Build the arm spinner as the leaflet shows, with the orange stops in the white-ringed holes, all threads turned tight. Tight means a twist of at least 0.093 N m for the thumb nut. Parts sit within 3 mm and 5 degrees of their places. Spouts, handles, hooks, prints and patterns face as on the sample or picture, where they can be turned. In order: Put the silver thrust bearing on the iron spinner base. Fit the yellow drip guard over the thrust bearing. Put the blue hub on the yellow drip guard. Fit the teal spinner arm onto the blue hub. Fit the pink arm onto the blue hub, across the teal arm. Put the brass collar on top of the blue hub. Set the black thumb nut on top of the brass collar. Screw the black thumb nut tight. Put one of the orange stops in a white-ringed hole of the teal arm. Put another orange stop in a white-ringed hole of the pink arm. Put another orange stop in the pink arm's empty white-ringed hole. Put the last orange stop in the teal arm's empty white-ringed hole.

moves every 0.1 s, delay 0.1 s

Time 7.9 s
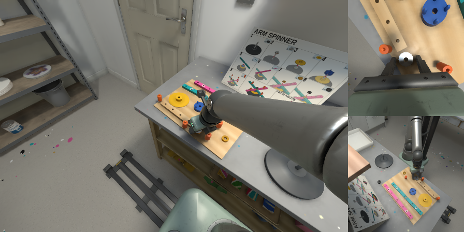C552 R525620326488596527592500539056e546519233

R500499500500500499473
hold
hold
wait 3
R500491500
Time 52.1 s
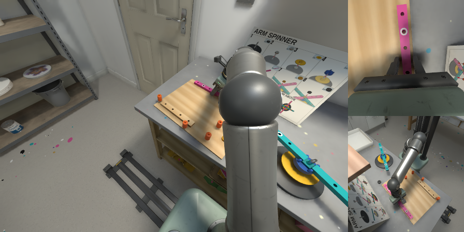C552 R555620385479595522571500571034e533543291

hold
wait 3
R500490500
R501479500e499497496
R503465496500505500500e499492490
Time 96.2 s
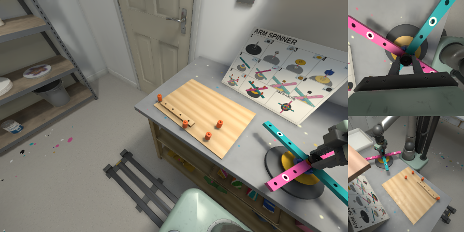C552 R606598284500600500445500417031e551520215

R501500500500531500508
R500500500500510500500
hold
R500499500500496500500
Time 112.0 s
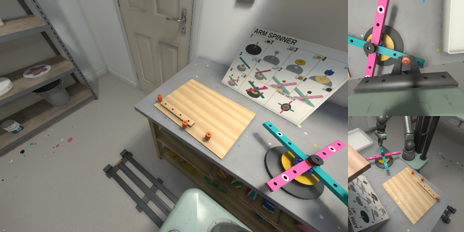C552 R617596259517597518572500430021e568545167

R500504500502500501500
R500505500503500502500
R500505500504500502500
R500505500503500501500
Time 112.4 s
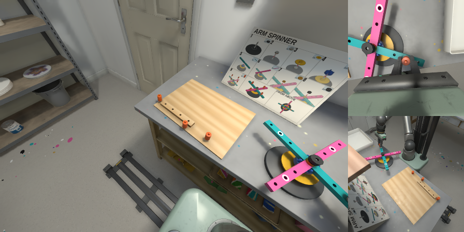C552 R617598259515597519572503430021e569546167

R499506500
R499506500
R500506501
R500506501e503503499
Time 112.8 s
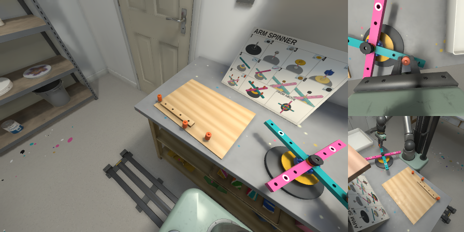C552 R617600259515596522572505431021e569548165

R500506501
R500506501
hold
hold
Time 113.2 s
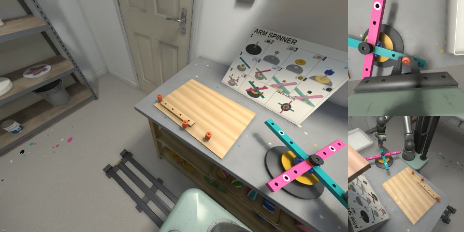C552 R617600259515596523572505431021e570548165

R499503501
R499500501498500500500
R499497501496500499500
R499496501496500499500
R500497501497500499500
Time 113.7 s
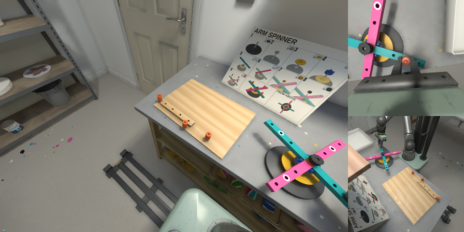C552 R617599259516597519572502430021e569546166

R500499501
hold
hold
R500500501500500500516
hold
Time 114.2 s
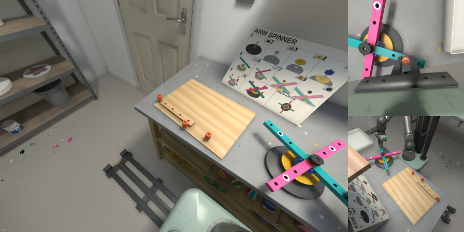C552 R617599259517597517572500430021e568545168

hold
hold
hold
hold
R500491500
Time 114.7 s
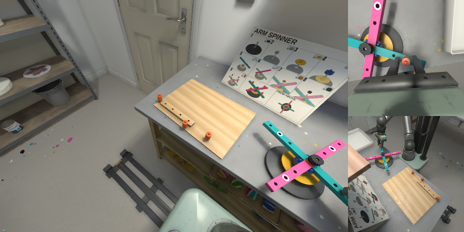C552 R617599260517597517572500430037e569545168

R499480500e501500500
R494469503500498500500e502498502
R488462508501496500500e501495505
R475469517501493500500e501494508
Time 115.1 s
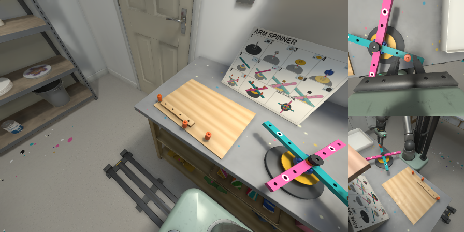C552 R615589261517597518573500432037e569545168

R463482525500491500500e502493510
R457496529500490500500e504493511
R456507529501490500500e504493511
R457512529501490500500e505492512
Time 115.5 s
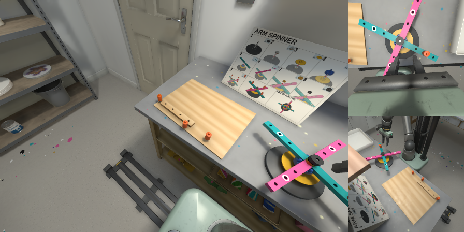C552 R599582272515597520582500442037e570541172

R457514530501491500500e505490516
R456514530501490500500e505489519
R456514529501490500500e504488521
R456514529501490500500e502487524
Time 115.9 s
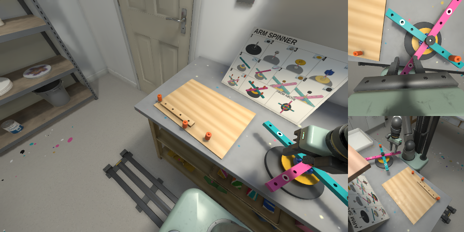C552 R580588285512596523589500455037e571537179

R456514529501490500500e500485527
R457514529501490500500e498484530
R457514529501490501500e495484532
R456514530502490501500e491484535
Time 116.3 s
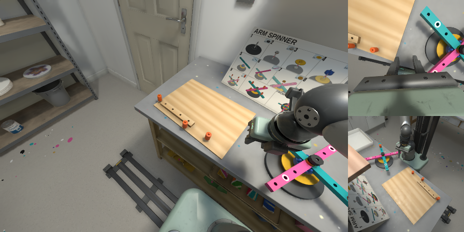C552 R560594298509596526595499469037e571530192

R456514530502490500500e488485536
R458515529501491500500e485487537
R461516526501491500500e483489535
R470516520501493500500
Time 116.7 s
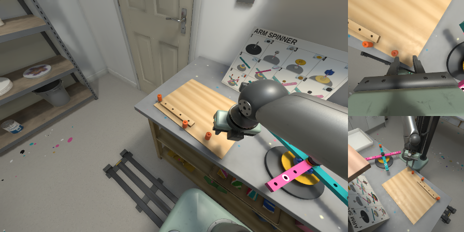C552 R541601310505596528599500483037e566523208

R481514513501496501500
R491508507
hold
hold
